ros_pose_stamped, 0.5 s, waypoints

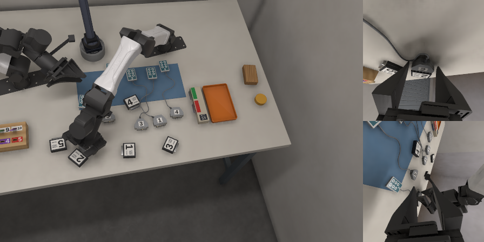R 191 -91 930, 71 53 -46, 28 38 88, 40. L 412 -142 817, 24 -44 -86, 87 49 -1, 65. Camera 887 -165 1984, -35 30 -89, 39 91 15
right_pose: {position: {x: 0.1910, y: -0.0905, z: 0.9298}, orientation: {x: 0.329, y: 0.788, z: 0.449, w: 0.264}}
right_gripper: {position: 0.0401}
left_pose: {position: {x: 0.4118, y: -0.1422, z: 0.8171}, orientation: {x: 0.486, y: 0.834, z: -0.134, w: 0.223}}
left_gripper: {position: 0.0649}

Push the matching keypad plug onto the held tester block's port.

right_pose: {position: {x: 0.1960, y: -0.0830, z: 0.9312}, orientation: {x: 0.341, y: 0.774, z: 0.457, w: 0.274}}
left_pose: {position: {x: 0.4120, y: -0.1424, z: 0.8213}, orientation: {x: 0.486, y: 0.834, z: -0.134, w: 0.223}}
